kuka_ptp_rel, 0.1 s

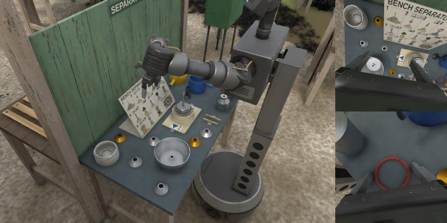R joints 38 69 -123 117 20 -18 -144, 234 -309 16, 32 48 -82, 83 -56 0, 110. L joints 126 47 -125 122 -68 7 -19, 484 331 368, 17 0 -99, 0 -100 0, 110. Torso joints 836. Base. Camera -134 1179 1194, 37 -62 -69, -86 -52 0

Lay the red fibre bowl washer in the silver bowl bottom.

R: GRIP(91.7)
